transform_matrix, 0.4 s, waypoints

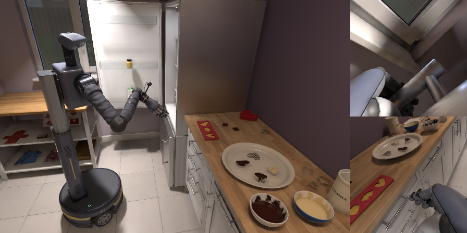R 495 -446 152, 76 -10 -64, -21 -97 -9, 96, tips 15 -12 123, 21 106 124, 4 106 125, -13 107 122, -28 104 102. L 538 692 84, 87 -47 -14, -48 -88 -1, 0, tips 15 -48 115, 24 -59 128, 4 -45 123, -11 -43 119, -28 -55 109. Base. Camera -276 -1502 764, 57 68 -45, 78 -63 2
right matrix: 0.613 -0.209 0.762 0.495 -0.204 -0.974 -0.102 -0.446 0.763 -0.093 -0.639 0.152; gripper: 0.096; thumb: 0.015 -0.012 0.123; index: 0.021 0.106 0.124; middle: 0.004 0.106 0.125; ring: -0.013 0.107 0.122; little: -0.028 0.104 0.102
left matrix: 0.118 -0.480 0.869 0.538 -0.080 -0.877 -0.474 0.692 0.990 -0.014 -0.141 0.084; gripper: 0.000; thumb: 0.015 -0.048 0.115; index: 0.024 -0.059 0.128; middle: 0.004 -0.045 0.123; ring: -0.011 -0.043 0.119; little: -0.028 -0.055 0.109
base: 0.000 0.000 0.000

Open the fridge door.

right matrix: 0.613 -0.209 0.762 0.495 -0.204 -0.974 -0.102 -0.447 0.763 -0.093 -0.639 0.152
left matrix: 0.119 -0.480 0.869 0.538 -0.079 -0.877 -0.474 0.692 0.990 -0.013 -0.142 0.084; gripper: 0.043; thumb: 0.013 -0.013 0.120; index: 0.023 -0.081 0.127; middle: 0.004 -0.073 0.126; ring: -0.012 -0.072 0.122; little: -0.029 -0.077 0.110
